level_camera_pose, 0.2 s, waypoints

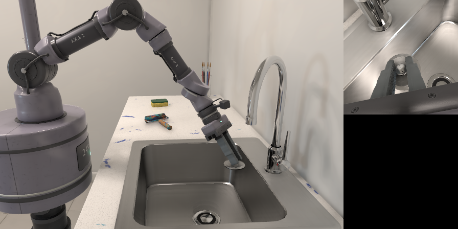R 205 400 794, 49 81 -32, -56 1 -83, 20. Camera 1331, 0 30 95, 100 1 0
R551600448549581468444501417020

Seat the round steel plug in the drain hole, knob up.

R543609443543581460432500427000
